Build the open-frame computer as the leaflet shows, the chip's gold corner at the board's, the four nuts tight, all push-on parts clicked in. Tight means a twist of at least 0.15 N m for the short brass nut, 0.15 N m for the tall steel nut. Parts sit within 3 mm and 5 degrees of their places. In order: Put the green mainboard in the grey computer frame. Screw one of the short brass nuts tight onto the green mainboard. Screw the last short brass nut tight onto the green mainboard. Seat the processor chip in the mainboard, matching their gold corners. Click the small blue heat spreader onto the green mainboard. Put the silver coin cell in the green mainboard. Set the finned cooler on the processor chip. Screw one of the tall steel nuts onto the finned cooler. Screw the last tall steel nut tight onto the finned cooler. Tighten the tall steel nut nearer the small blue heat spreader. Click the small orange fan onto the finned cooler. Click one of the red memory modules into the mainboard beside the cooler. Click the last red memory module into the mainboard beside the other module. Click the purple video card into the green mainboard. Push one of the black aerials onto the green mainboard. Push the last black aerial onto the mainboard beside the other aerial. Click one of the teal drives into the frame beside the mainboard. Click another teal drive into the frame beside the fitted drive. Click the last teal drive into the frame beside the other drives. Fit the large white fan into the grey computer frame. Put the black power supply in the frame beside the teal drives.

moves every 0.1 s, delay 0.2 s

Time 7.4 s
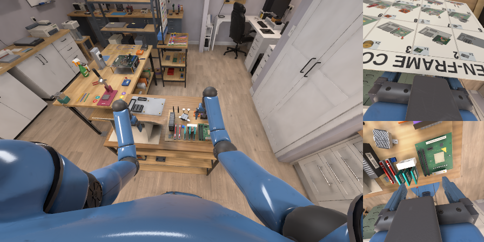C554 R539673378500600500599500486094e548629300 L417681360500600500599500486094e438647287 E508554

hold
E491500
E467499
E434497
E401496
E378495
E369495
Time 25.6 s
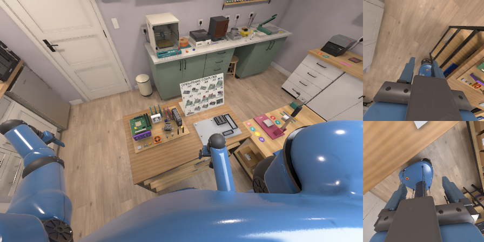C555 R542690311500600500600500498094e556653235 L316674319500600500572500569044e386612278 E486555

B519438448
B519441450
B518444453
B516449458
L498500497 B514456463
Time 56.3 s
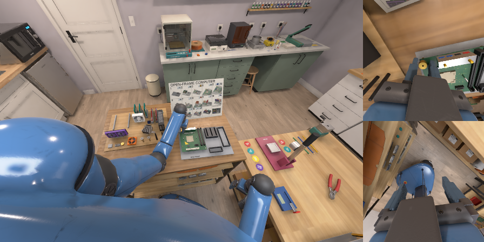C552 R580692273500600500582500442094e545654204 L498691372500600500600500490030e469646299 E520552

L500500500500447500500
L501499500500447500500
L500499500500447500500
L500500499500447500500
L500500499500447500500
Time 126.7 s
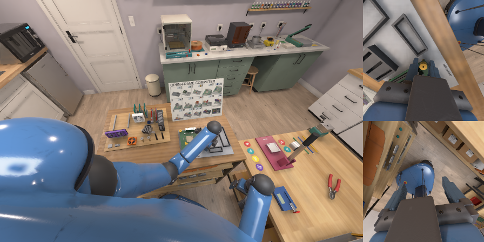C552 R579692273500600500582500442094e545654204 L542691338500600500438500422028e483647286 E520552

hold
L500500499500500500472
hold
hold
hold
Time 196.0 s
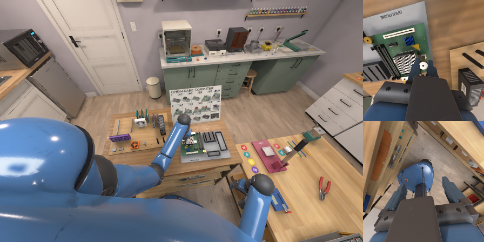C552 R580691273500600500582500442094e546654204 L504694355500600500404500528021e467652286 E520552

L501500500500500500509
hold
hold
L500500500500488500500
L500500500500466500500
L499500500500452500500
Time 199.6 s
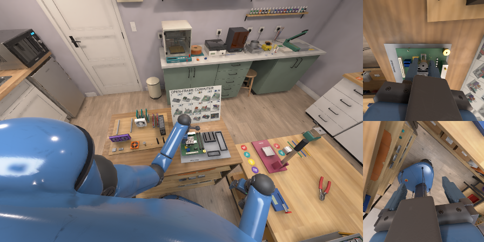C552 R580691273500600500582500442094e546654204 L504695355500600500507500600020e467652286 E520552

hold
L500499500500512500500
L500499500500534500500
L500499501500549500500
L500499501500553500500
L500499501500553500500
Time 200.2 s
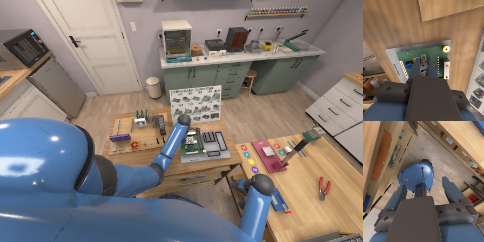C552 R580691273500600500582500442094e546654204 L504695355500600500541500591020e467652286 E520552

L500499501500552500500
L500499501500552500500
L500499502500553500500
L501499502500553500500
L501499502500553500500
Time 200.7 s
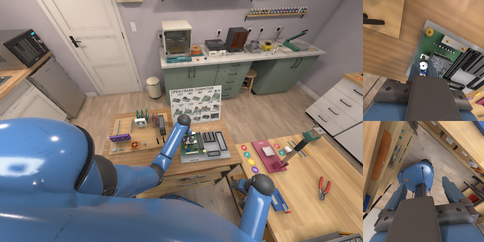C552 R580691273500600500582500442094e546654204 L504695355500600500599500513020e467652286 E520552

L501499502500553500500
L501499502500553500500
L502499502500553500500
L502499501500553500500
L502499501500554500500
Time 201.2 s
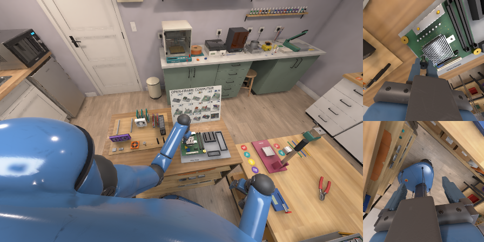C552 R580691273500600500582500442094e546654204 L504695355500600500563500422020e467652286 E520552

L502499501500553500500
L502499501500553500500
L502499500500553500500
L502499500500553500500
L502499500500553500500
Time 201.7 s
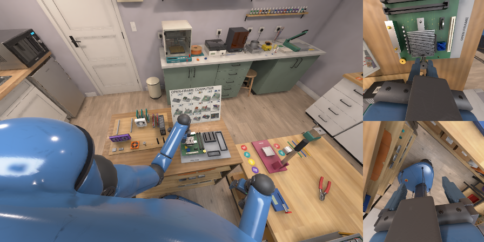C552 R580691273500600500582500442094e546654204 L504695355500600500456500410020e467652286 E520552

L502499500500553500500
L502499499500553500500
L502499499500553500500
L502499499500553500500
L501499499500541500500
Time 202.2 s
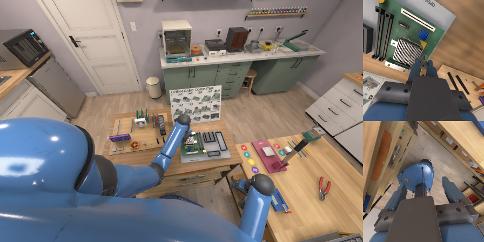C552 R580691273500600500582500442094e546654204 L504695355500600500402500480020e467652286 E520552

L501499499500519500500
L501499499500505500500
hold
hold
L501499499500499500510
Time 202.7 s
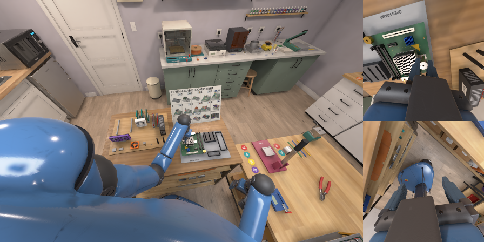C552 R580691273500600500582500442094e546654204 L504695355500600500404500528020e467652286 E520552

hold
hold
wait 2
L500499499500500500500
L500499500500488500500
L499500500500466500500
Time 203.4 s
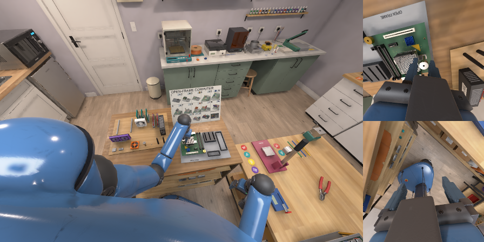C552 R580691273500600500582500442094e545654204 L504694355500600500404500528030e467652286 E520552

L499500500500451500500
L500500500500447500500
L500500500500447500500
L500500500500447500500
L500500500500447500500
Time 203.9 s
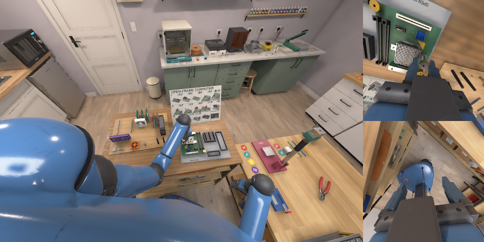C552 R580691273500600500582500442094e546654204 L504694355500600500416500445030e467652286 E520552

L500499500500447500500
L500499500500447500500
L500500500500448500500
L500500500500448500500
L500500500500447500500
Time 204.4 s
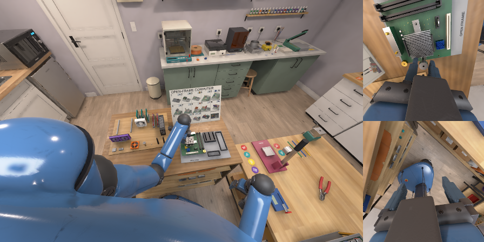C552 R580691273500600500582500442094e546654204 L504694355500600500493500400030e467652286 E520552

L500500500500447500500
L500500499500447500500
L500499499500447500500
L500499500500447500500
L500500500500447500500
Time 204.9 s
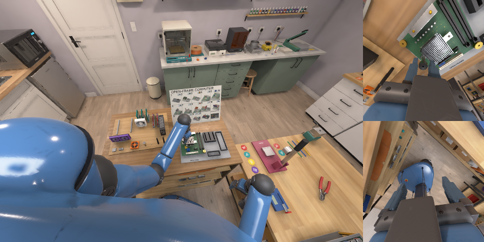C552 R580691273500600500582500442094e546654204 L504694355500600500587500451030e467652286 E520552

L500500500500447500500
L500500500500447500500
L500500500500447500500
L500500500500447500500
L500499500500447500500
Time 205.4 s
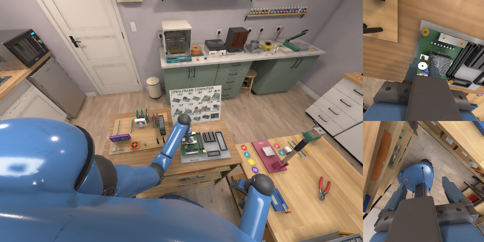C552 R580691273500600500582500442094e545654204 L504694355500600500592500540030e467651286 E520552

L500499500500447500500
L500500500501448500500
L500500500501460500500
L500500499500481500500
hold
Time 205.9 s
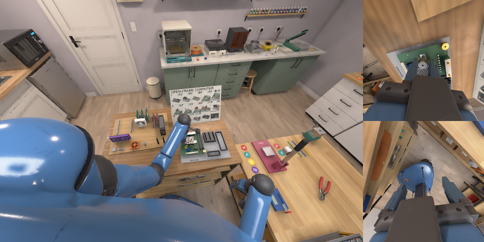C552 R580691273500600500582500442094e545654204 L504694355500600500516500599030e467652286 E520552

hold
L500500500500500500470
hold
hold
hold
hold
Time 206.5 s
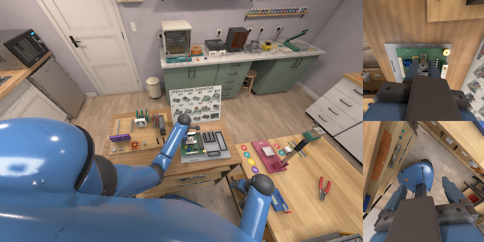C552 R580691273500600500582500442094e546654204 L504695355500600500507500600021e467652286 E520552

hold
L500499500500512500500
L500499500500534500500
L500499501500549500500
L500499501500553500500
L500499501500553500500
